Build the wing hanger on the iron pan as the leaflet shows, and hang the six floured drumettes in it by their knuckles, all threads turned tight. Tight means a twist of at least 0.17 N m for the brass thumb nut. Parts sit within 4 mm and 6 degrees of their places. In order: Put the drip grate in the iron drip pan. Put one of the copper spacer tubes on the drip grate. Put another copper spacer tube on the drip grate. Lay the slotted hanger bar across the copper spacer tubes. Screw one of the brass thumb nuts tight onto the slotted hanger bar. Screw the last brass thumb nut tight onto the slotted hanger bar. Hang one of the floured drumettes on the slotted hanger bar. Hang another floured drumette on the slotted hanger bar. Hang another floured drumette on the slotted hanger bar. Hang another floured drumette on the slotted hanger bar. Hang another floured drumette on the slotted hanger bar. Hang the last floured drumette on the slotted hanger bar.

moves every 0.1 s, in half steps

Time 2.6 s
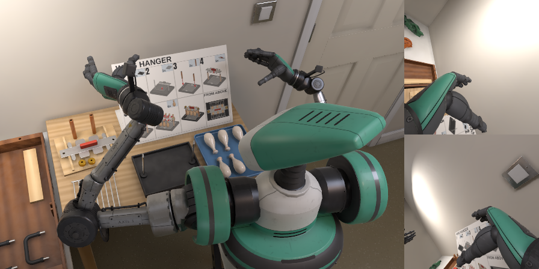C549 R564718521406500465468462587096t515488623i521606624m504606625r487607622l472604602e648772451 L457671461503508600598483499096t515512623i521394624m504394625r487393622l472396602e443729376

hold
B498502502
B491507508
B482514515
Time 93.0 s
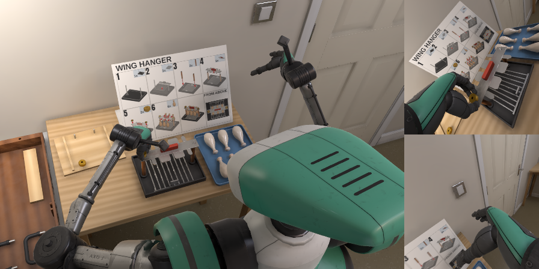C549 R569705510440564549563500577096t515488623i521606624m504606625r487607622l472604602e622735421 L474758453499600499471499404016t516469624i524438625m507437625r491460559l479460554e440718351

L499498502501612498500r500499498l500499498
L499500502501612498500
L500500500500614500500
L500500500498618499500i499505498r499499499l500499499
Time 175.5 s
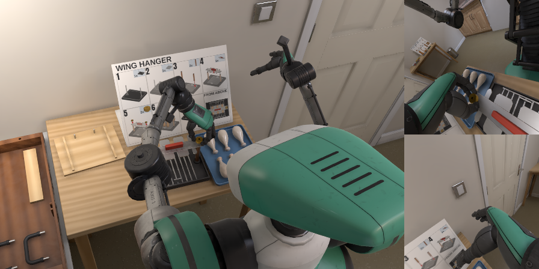C549 R569705510441564549563500577096t515488623i521606624m504606625r487607622l472604602e622735421 L519759471499600500403499524017t516470624i524439625m506438625r490458556l478459551e484702400

Lt498489497i499505499m500503499
L505500503499498497500t500496499i500502500m500501500
L505500503501492498500t501500500i500499500m500499500r500501500
L504500502500464500500t500501500e442514478
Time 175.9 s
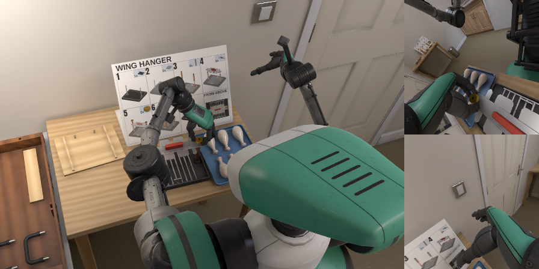C549 R569705510440564549563500577096t515488623i521606624m504606625r487607622l472604602e622735421 L519759471499600501402499520019t517472625i524438625m506437625r490458556l478459551e483703399

L502500501500432500500t500501500i500498500m500498500
L498500499501410498500t499501500i500498500m500497500
L498498499501400498500t500502500i500497500
L498498499501396498500e421498448
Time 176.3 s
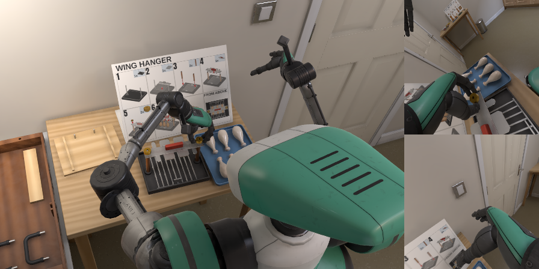C549 R569705510440564549563500577096t515488623i521606624m504606625r487607622l472604602e622735421 L519759472499600500409499459024t516474625i524435625m506434625r490458556l478459551e465707390

L501498498501398498500i500498500m500499500r500500501l500500501
L501498498502402496500t500500499i500498500m500499500r500502503l500500503e461492472
L503498499501402498500r500501506l500501503
L500500500501400498500t499500500m500499501r500501504l501502505
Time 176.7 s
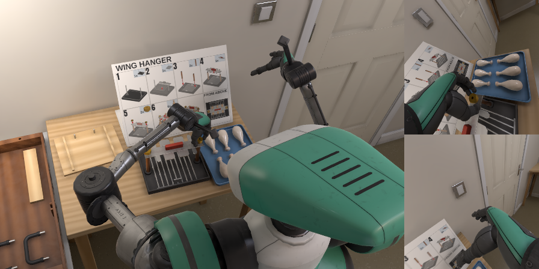C549 R569705510440564549563500577096t515488623i521606624m504606625r487607622l472604602e622735421 L519759471499600499455499411026t516474624i524433625m506433625r490460560l478459554e456706384

L500496500501398498500l501502504
L501500498501390498500r500500502l500500503
L501498498500384500500m500499500l500500502
L500500500500380500500r500500502l500500502e575514547
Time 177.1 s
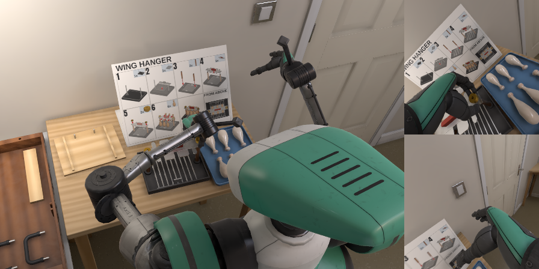C549 R569705510441564549563500577096t515488623i521606624m504606625r487607622l472604602e622735421 L519759471501600500528500404027t515475624i524433625m506432626r490460563l478460558e461709387

L500498500499378502500t500496500i499504500m500505500r500500504
L501500498499378502500t500495500i499505500
L503500495497392501500t500495500i500505500m500505500
L501500494497434501500t500499500i500501500m500501500
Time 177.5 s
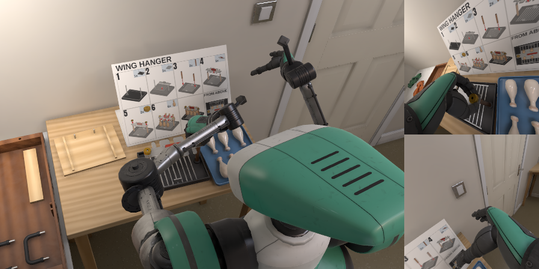C549 R569705510441564549563500577096t515488623i521606624m504606625r487607622l472604602e622735422 L519759471501600501587499451019t514471625i524437626m506437626r490460566l479461559e479711396

L499500497497490501500t501494498i500502499m500502498r500500499e512494507
L498500499499552502500t502490497i499505498m500505497r500500497l500500497
L497500501499596502500t502487496i499507497m500506497l501500497
L497498501499616502500r500500497e400486458
